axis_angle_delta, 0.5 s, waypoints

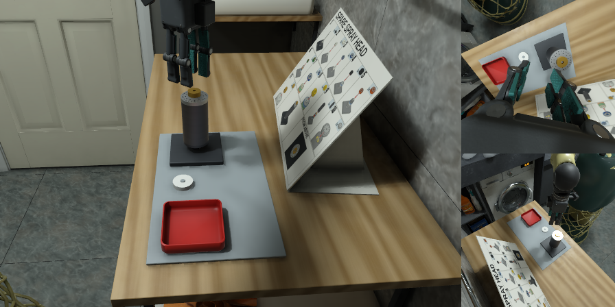R 633 182 238, 0 0 -100, 61 79 0, 42. Camera 644 -502 540, 8 80 -59, 100 -9 2

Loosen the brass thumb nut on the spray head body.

position: 0.1 5.5 -1.0; rotation: 0.01 0.00 -1.00 30.8
